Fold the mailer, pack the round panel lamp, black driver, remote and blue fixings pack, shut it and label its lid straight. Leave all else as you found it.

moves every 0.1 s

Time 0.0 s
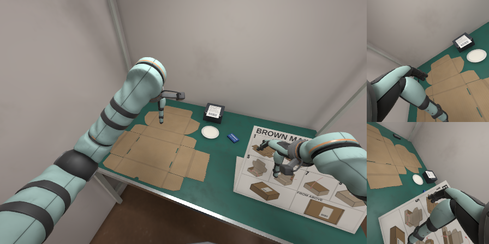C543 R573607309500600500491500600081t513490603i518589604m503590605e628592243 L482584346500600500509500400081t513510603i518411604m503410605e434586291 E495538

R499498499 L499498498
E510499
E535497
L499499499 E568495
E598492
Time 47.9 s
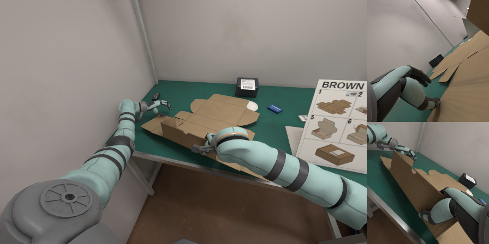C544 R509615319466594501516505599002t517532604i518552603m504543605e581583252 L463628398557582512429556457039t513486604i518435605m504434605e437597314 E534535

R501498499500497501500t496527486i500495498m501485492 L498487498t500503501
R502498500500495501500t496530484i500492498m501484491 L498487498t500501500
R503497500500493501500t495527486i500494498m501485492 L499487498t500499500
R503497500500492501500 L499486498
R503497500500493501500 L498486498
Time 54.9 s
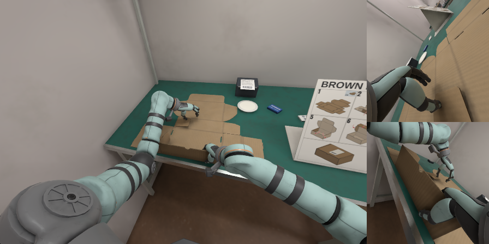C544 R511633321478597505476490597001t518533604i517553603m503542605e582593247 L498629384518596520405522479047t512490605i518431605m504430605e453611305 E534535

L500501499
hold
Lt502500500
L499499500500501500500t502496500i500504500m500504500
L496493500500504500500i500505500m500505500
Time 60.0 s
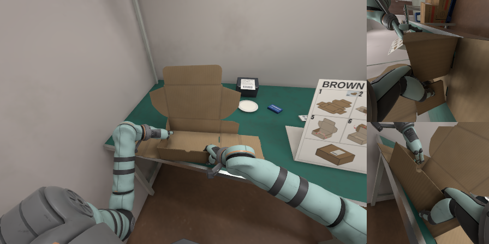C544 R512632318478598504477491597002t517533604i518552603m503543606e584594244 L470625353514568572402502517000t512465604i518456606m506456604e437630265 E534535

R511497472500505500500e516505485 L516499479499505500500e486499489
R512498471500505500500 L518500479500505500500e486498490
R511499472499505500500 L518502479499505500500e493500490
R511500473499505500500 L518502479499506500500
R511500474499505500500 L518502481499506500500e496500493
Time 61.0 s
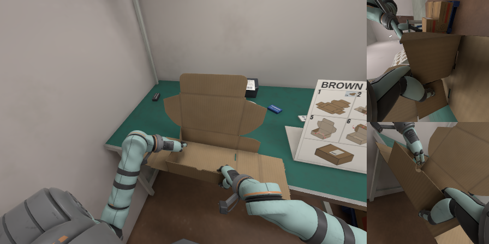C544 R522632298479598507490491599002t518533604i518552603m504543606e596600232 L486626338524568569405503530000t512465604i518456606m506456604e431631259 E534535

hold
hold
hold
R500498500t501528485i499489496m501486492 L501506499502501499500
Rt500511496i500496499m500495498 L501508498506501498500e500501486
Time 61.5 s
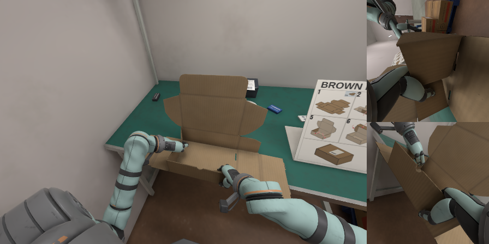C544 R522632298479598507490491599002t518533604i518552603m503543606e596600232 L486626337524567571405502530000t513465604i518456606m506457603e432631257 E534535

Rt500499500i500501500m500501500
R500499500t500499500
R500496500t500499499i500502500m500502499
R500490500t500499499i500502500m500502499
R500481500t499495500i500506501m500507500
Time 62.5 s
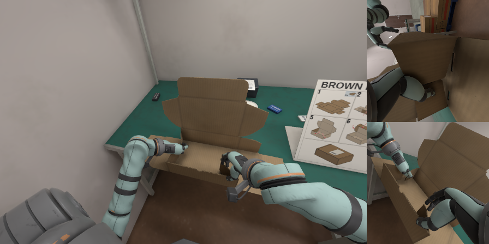C544 R526611299478597508493490599033t513519605i518569605m503559605e601589236 L486627337524563574405502530000t513465604i518456606m506457603e432631254 E534535

R539488513504509504500i500497500
R544499515504510505500t499500500i500495500
R546503516505511505500i500495500m500499500
R546504516505511505500i500495500
R546504516505511505500i500496500
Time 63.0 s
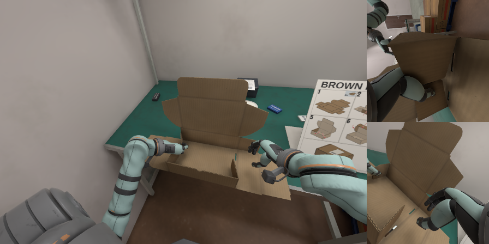C544 R549609307472594520513482598029t513520604i518564605m504559605e609590223 L486627337524563574405502530000t513465604i518456606m506457603e432631254 E534535

R545505518505511505500i500496500
R539507524504509504500i500497500e503502492
R531510531504507503500e497501504
R519513538e490503517
R509514539i500499500e485503524
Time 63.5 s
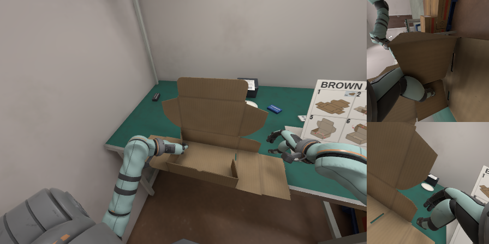C544 R568614323469590531528478594027t513520604i518559605m504559605e609591222 L486627337524563574405502530000t513465604i518456606m506457603e431631254 E534535

R503509525500501500500e488501517
R499502509e495500506
Lt506463474i497529482m499511494
hold
hold
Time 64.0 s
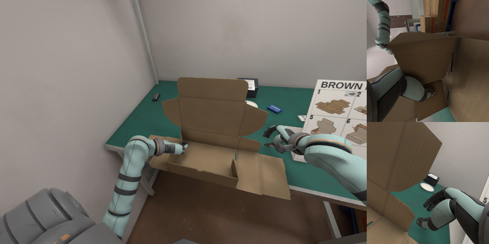C544 R569617329469590531528478593026t513520604i518559605m504559605e607591227 L486627337524563574405502530000t512465604i518456606m502457603e432631254 E534535

hold
hold
R499500501
hold
Lt505463475m503512493
hold
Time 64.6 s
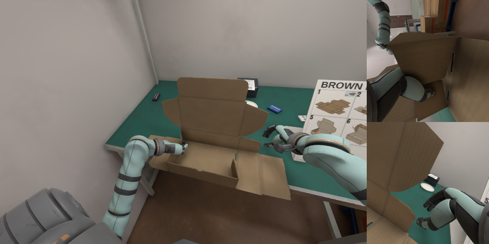C544 R569617330469590531528478593026t513520604i518559605m504559605e606591227 L486627337524563573405502530000t512465603i517456606m502457603e432631254 E534535

hold
R484508500
R469517499 Lm501511494
R474514489
R485508478
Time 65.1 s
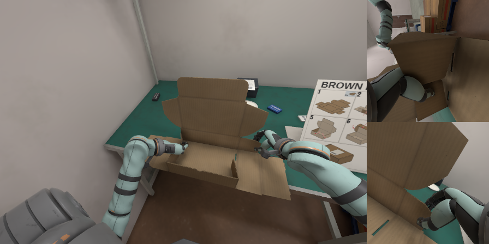C544 R560622328469590531528478593026t513520604i518559605m504559605e602597227 L486627337524563573405502530000t512465603i518455606m502457604e432631254 E534535

R491505477499500499500 Lm502512492
R491504481498499498500
R488503483497497497500
R484503484497495495500 Lm500511493
R481501488497492492500
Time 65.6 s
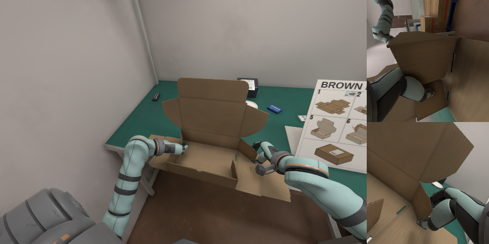C544 R553625317473593527524479595027t513520604i518560606m504559605e602600223 L486627337524563573405502530000t512465603i518455606m505457604e431631254 E534535

R478500492496489491500i500497499
R477499497496487492500 Lm499510494
R477499501498488493500
R475500504500498495500i501498500e486500517
R473501508503509497500e474512517 Lt504464475m500512493
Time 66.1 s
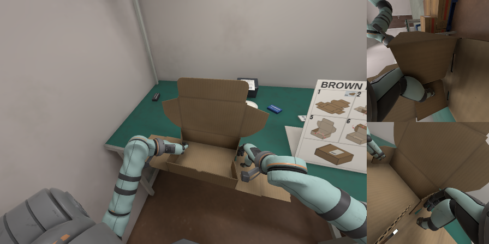C544 R541625316483597519506481598026t513520604i518557605m504559605e598598231 L486627337524563573405502530000t512465603i518455606m504457604e431631254 E534535

R472502514508516499500i501500501e463522515
R473503519513520499500e456525513
R478503522514518498500 Lm499511494
R485502521513513497500i500502500
R493503517511507497500
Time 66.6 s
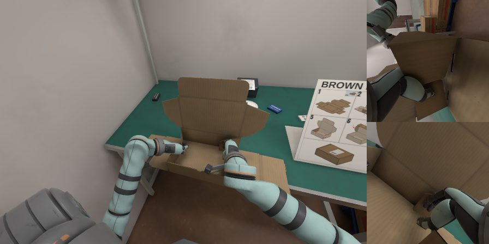C544 R529627326495591541532462587026t512520604i518558606m503558605e578607238 L486627337524563573405502530000t512465603i518456606m506457604e432631254 E534535

R498502514508503498500i499501500m500501500 Lm498510495
R501501508
Rm500504501
R501499500501500500500 Lm499511494
Rm500505502
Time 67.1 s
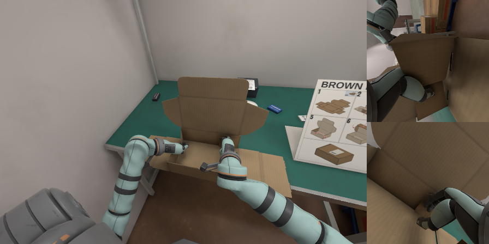C544 R529628330498588548534455583025t512520604i517559606m503557604e576607239 L486627337524563573405502530000t512465603i518455606m504457604e432631254 E534535

Lt505464476m500512493
R502497498499499500500t500497500i500503500m500508501 Lm501513492
R509486488496491501500t500492500i500508500m500514500
R518473478494482501500t500487500i500513500m500521499e548478490
R527468472495478498500t500483500i500516500m500524498e560467485 Lt504464476m500512493
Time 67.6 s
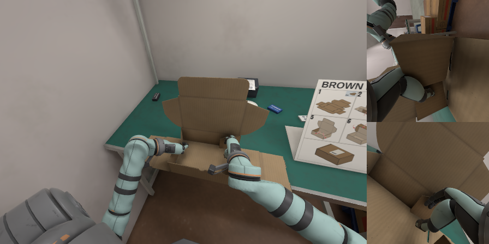C544 R532622325492590544522459588043t512513604i518566606m503570605e587603236 L487627337525563573405502530000t512465603i517456606m505457604e432631254 E534535

R533468472496477496500t500482500i500518500m500526496
R537471479500476495500t500482499i500517499m500520498
R541475484504477496500i500511498m500505500
R539489478507479498500t500492498m500496502 Lm501513492
R535503469509479500500
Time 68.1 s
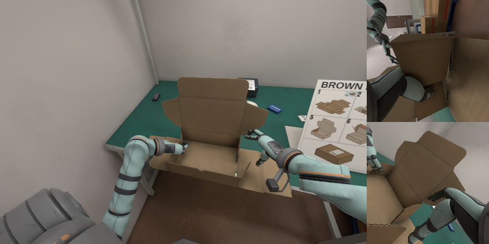C544 R551610313482589541481455588081t513490603i517587605m503593604e614584220 L486627337524563573405502530000t511465603i517455606m503457604e432631254 E534535

R533510465510479501500t500499499
R533512464510480501500t500501500
R531515463511482502500
R528517462512485504500
R522521461513488507500
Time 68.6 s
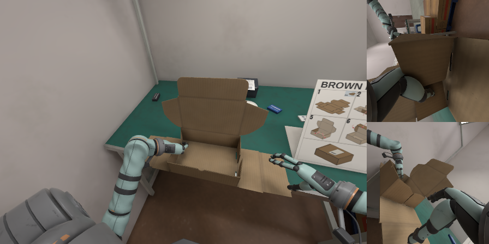C544 R568617294464579550456438565081t513490603i517587605m503590605e625570198 L486627337524563573405502530000t511465603i517455606m503457604e431631254 E534535

R516525460514491509500
R511530461514494510500
R507533463514497511500
R504537470512498510500
R503542477509499508500
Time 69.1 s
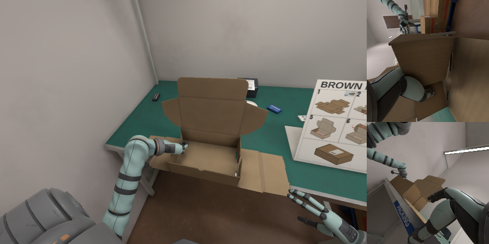C544 R573633275446556563464417542081t513490603i517587605m503590605e621584184 L486627337524564573405502530000t511465603i517455606m503457604e431631255 E534535

R501546487505499505500
R500544496502500502500 Lm501514491
R500526500
R499508500
Lt503464476m500513491
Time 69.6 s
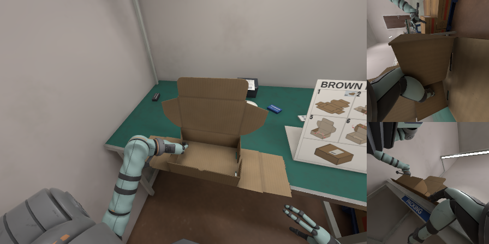C544 R573651272443550566468413538081t513490603i517587605m503590605e614597187 L486627337524563573405502530000t512465603i517455606m504457604e431631254 E534535

hold
Lm500512492
hold
hold
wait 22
R504502510 Li498530481m500513491
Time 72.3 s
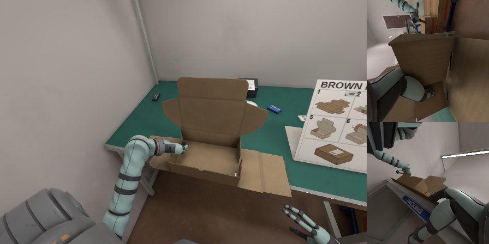C544 R574651273444550566468413538081t513490603i517588605m503590605e614597187 L486627337524564573405502530000t511465603i517456606m504457604e431631255 E534535

R507505521
R507503525
R507497524 Lt503464477m500512493
R504488514
R501480504
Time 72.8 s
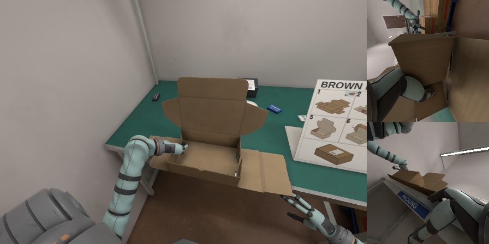C544 R577649283444550566468413538081t513490603i517588605m503590605e613599195 L486627337524564573405502530000t511465603i517456606m503457604e431631254 E534535

R498468502500499500500 Lm501514491
R495458503500498500500
R489454505500496500500
R483453508501495500500
R476455511501493500500
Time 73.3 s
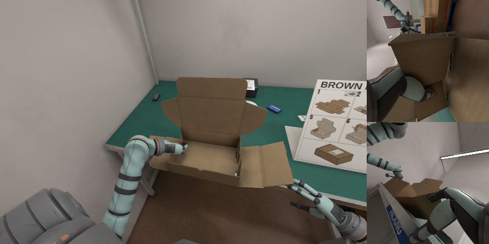C544 R571627286440550562465413536081t513490603i517587605m503589605e620587193 L486627337524564573405502530000t511465604i517456606m503457604e431631255 E534535

R470458514500491500500m500501500
R464465518500490501500
R460472520500489500500i501503499
R456481522500487500500i501504498
R453489523500487500500e487498548
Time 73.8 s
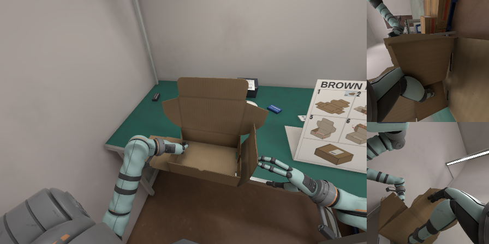C544 R549612296428550548458413528081t513490603i518588605m503590605e620581208 L486627337524564573405502530000t511465604i517456606m503457604e431631254 E534535

R454499523499487498500i500504499
R459505522498487496500
R472503519496487492500
R486498517496487489500i500501500
R495497510497491492500i500499500
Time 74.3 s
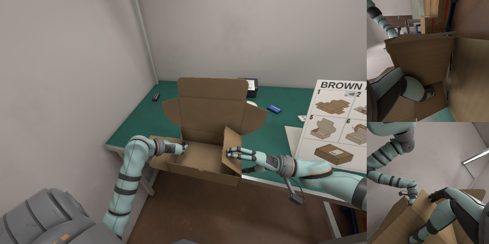C544 R534613306425560527443420519081t513490603i518592603m504590605e610575232 L486627337524564573405502530000t511465603i517456606m503457604e431631254 E534535

Ri500498501
R500499500
Rm500499500
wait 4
Rm499498501
hold
hold
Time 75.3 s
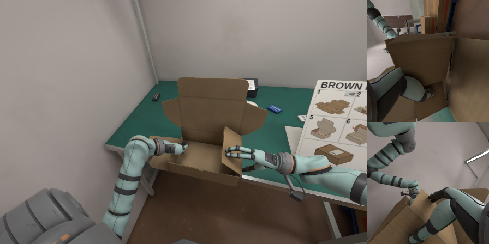C544 R534613306425561526442421519081t513490603i518589604m503590605e609573234 L486627337524564573405502530000t511465603i517456606m503457604e431631254 E534535

hold
hold
hold
Rm500497501
hold
hold
hold
Lt502464477i499529482
hold
hold
Rm500497500
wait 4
Rm499498500
hold
Rt500501501i500499500m500497500
R498501500499500496500t500511501i500494501m500493500
R496503501497500490500t500517501i500489501m500488500
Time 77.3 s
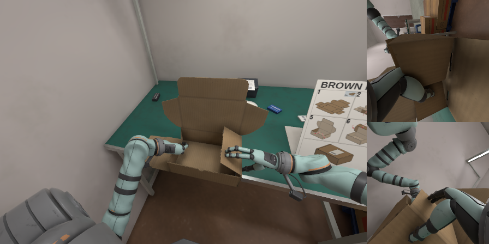C544 R534614306428565525439424520079t513495604i518586605m503586605e609572235 L486627337524564573405502530000t511465603i517456606m503457604e431631254 E534535

R495505502495500486500i500485501m500487501
R495505502494501485500t500499500i500487500m500487500
R495505502495500486500i500488500m500488500
R496505502495500486500i500488500m500488500
R498505501496500487500i500487500m500488500
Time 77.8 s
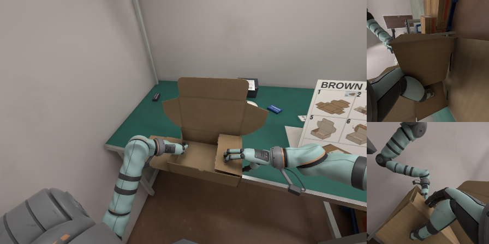C544 R532617307448583518421445527060t513495604i518568605m503569605e607560241 L487627337524564573405502530000t511465603i517456606m503457604e432631254 E534535

R499505501496500488500t500511501i499497500m501500500
R500505501496500488500m500504500
R500504501496500488500t500512501i500498500m500501500
R500503501496500489500t500507500i500495499
R500503501496500490500
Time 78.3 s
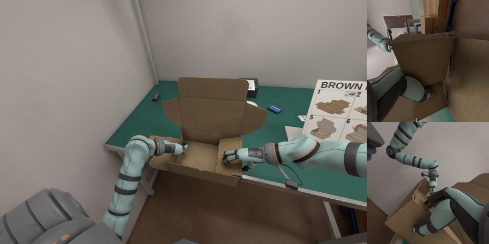C544 R533621307466593512412464530050t513505605i518566605m503568605e602548246 L486627337524564573405502530000t511465603i517456606m503457604e432631254 E534535

R500504500497500491500t499505500i499494500m500498500
R502504500497500491500t499506500i500493500m500498500
R502504501497500491500m500497500
R501503501497500491500t500505500i500493499m500497500
R502503500498500492500t500505500i499493499m500496500
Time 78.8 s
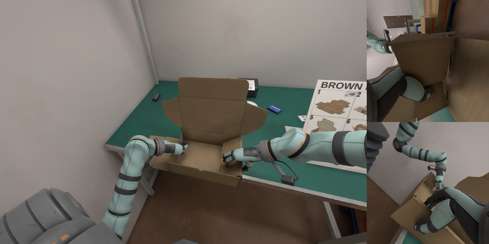C544 R534623307482598506407481532040t513510605i518562605m503565605e594539251 L487627337524564573405502530000t511465603i517456606m503457604e432631254 E534535

R503502500499500495500t500505499i499493499m500496499
R503502500499500497500t499505499i499493499m500496499
R503502500499500497500t499505500i499491499m500497500
R504501500499500497500t499504500
R504501500499500497500t500504500m500496500
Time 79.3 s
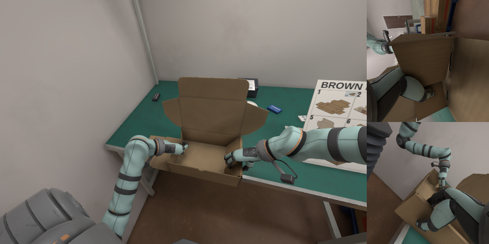C544 R536625307489599504406488532030t512517604i518558605m503560605e591536253 L487627337524564573405502530000t510465603i517456606m503457604e432631254 E534535

R504504499499500498500t501505499m500496499
R506508499499499498500t501505499i500494499m500496499
R506507499499499498500t501505499i500494499m500496500
R503504499t500499501i500504501m500502501
Ri500504500
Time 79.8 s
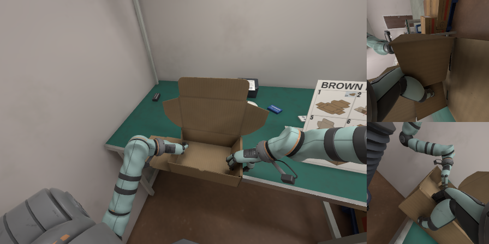C544 R538627307492600503405491531025t513521604i518558606m503559605e590537254 L487627337525564573405502530000t510465603i517456606m503457604e432631254 E534535

Ri500504500
hold
Rm500499500 L501502501
Ri500499500 L500499499500500500500
hold
